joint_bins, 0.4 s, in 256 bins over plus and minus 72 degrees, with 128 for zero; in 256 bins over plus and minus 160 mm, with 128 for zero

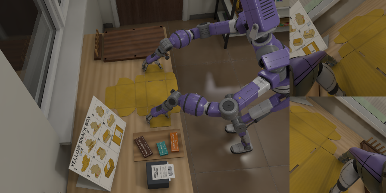R joints 91 30 -55 67 41 -63 31, 695 -209 16, -4 0 -100, 100 -1 -4, 96, tips 15 -12 123, 21 107 124, 4 109 125, -13 107 122. L joints 103 34 -79 66 53 -55 39, 696 200 16, -4 1 -100, -100 1 4, 96, tips 15 12 123, 21 -106 124, 4 -108 125, -13 -107 122. Torso joints 341. Base. Camera 733 1101 1429, 2 -61 -80, -100 6 -7

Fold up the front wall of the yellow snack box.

121 137 129 148 126 123 136 255 128 128 128 128 128 128 128 127 128 128 128 128 125 138 128 149 121 122 141 255 128 128 128 128 128 128 128 129 128 128 128 128 128 128 128 128
